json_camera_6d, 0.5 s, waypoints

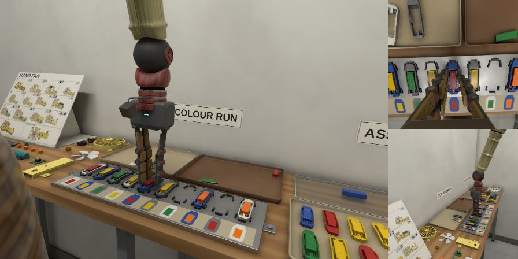R -103 110 532, -5 98 20, 92 12 -38, 22. Base. Camera 267, 4 -97 -22
{"arm": {"position": [-0.103, 0.110, 0.532], "rotation": [0.393, -0.163, 0.905, 0.918, 0.124, -0.376], "gripper": 0.022}, "base": [0.000, 0.000, 0.000]}

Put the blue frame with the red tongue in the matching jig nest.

{"arm": {"position": [-0.105, 0.113, 0.531], "rotation": [0.402, -0.181, 0.898, 0.915, 0.127, -0.384], "gripper": 0.013}, "base": [0.000, 0.000, 0.000]}
